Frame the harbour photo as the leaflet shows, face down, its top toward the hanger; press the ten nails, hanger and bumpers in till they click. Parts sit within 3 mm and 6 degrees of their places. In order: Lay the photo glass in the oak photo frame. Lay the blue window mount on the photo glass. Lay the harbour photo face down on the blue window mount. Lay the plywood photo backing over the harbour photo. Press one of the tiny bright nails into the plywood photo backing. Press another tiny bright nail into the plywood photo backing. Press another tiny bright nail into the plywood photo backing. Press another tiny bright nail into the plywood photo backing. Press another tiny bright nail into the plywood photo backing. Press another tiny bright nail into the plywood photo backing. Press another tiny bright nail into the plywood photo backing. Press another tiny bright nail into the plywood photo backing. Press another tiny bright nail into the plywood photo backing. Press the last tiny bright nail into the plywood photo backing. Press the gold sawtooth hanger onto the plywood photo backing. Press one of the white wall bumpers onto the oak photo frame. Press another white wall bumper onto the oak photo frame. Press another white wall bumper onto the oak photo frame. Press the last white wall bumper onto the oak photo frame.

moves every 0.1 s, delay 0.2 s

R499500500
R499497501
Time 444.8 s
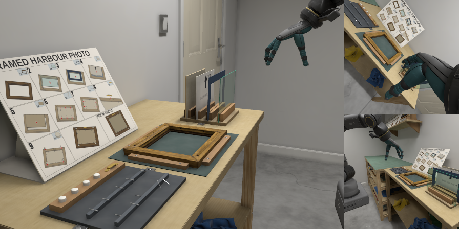C516 R580530485500600500404500529081t513490603i518589604m503590605e628492406

R499491501e500491500
R499481501e500482500
R500472500e500474500
R500468500e500472500
R500468500e500472500
R499470501e500472501
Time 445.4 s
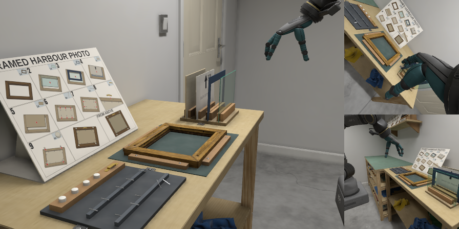C516 R580523485500600500404500529081t513490603i518589604m503590605e628485406

R499472501e500472500
R499477501e500472500
R499485500e500478499
hold
hold
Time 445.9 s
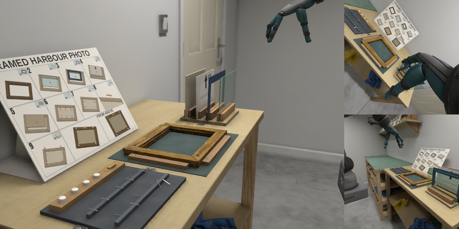C516 R580512485500600500404500529081t513490603i518589604m503590605e628474406

hold
hold
B503500499
B512498493
B527496484
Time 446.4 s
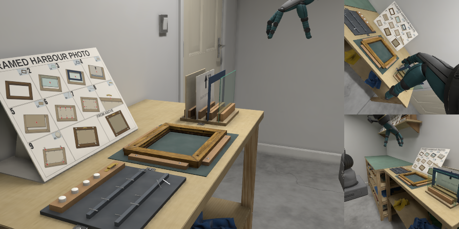C516 R580511484500600500404500529081t513490603i518589604m503590605e628473406

B542494476
B552492471
B555491469
B552492471
B543494476
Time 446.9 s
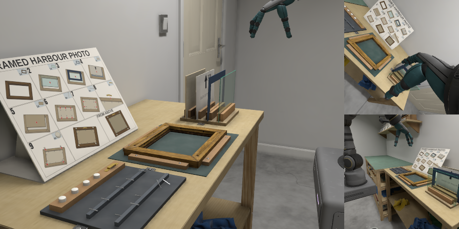C516 R567511499500600500407500537081t513490603i518589604m503590605e609473416

R501499500 B530496483
hold
hold
hold
hold
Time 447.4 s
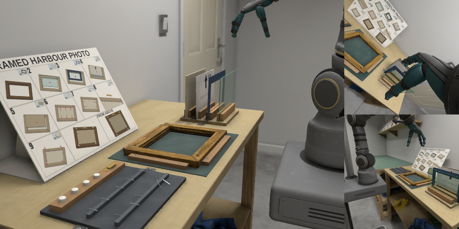C516 R560511508500600500409500541081t513490603i518589604m503590605e598473423

hold
hold
hold
R498504507t500502501i500498501m500497500
R495510515t500508501i500492501m500492500
R491520531t500511501i500489501m500488500
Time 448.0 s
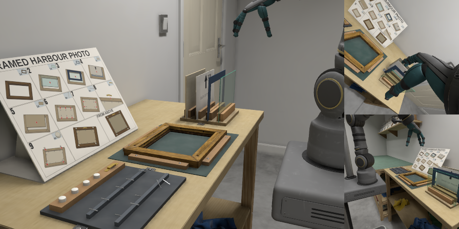C516 R561511508500600500409500541081t513490603i518589604m503590605e598473423

R487530546t500512500i500488500m500488500
R482541562t500512500i500489500m500488500
R480548572t500512500i500489500m500488500
R480551573t500514500i500488500m500488500
R482549566t500513500i500489500m500488500
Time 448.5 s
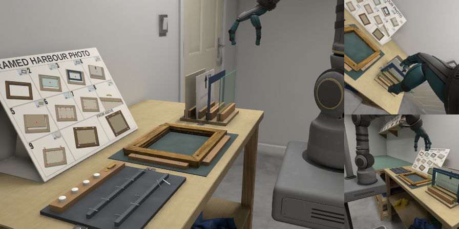C516 R556521523500600499409500541055t513505604i518573605m503573605e590474441

R486543551t500511500i500488500m500488500
R490535535t500510500i500489500m500489500
R494525520t500503500i500494500m500495500
R497517509t500504500i500496500m500496500
R499509503501500500500t500502499i500497499
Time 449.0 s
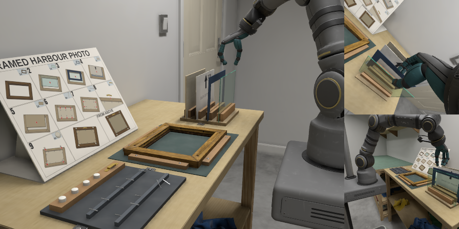C516 R551539545500600499409500541020t513522605i518555606m503555606e583483461

Rt501511497i500491497m500495498
Rt500501500i500499500m500499500
Rt500507498i500496499m500498499
R499500500t499497501i500504501m500502500
Rm500501501
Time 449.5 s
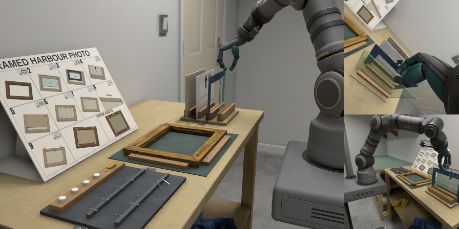C516 R550542547500600500409500541010t513528603i518549604m503551605e583484462

Rm500501501
Rt500498501
R500503500
R500508500
R501515500
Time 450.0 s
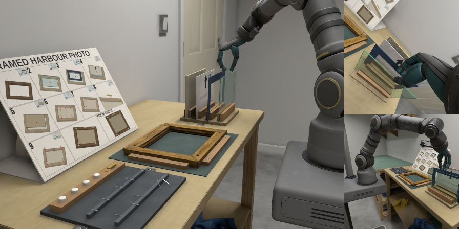C516 R550542547500600500409500541014t512526604i518552605m503552605e583484462

R501519500
R501519500
R500516500
hold
hold
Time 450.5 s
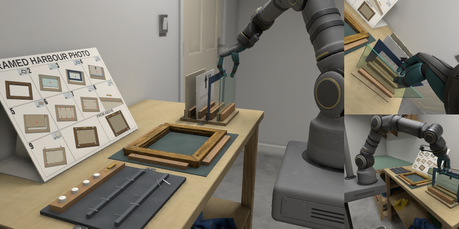C516 R551549547500600500409500541014t512526605i518552605m503552605e582484463

hold
Rt500504500i500498501m500497500
Rt500506500i500496501m500495500
Ri500495500m500494500
Rt500506500i500493500m500494500
